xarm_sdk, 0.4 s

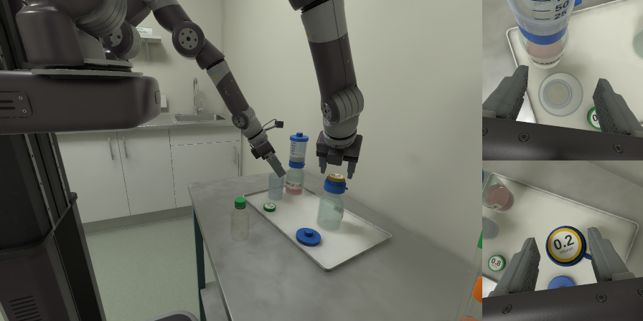R 591 -141 186, 44 36 -83, 63 -77 0, 58. L 536 72 119, 55 -20 -81, -33 -94 0, 78. Base. Camera 144 -584 406, 33 88 -33, 94 -35 1
right.set_servo_cartesian([591.5, -141.0, 185.6, -179.8, -34.4, 39.1])
right.set_gripper_position(526)
left.set_servo_cartesian([535.7, 72.1, 119.4, 179.9, -35.5, -19.4])
left.set_gripper_position(705)
base.move(0.0, 0.0, 0.0)

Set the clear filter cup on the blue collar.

right.set_servo_cartesian([529.4, -153.7, 218.9, -179.8, -35.2, 39.4])
left.set_servo_cartesian([531.5, 71.0, 87.0, 179.8, -35.5, -19.4])
base.move(0.0, -0.1, 0.0)
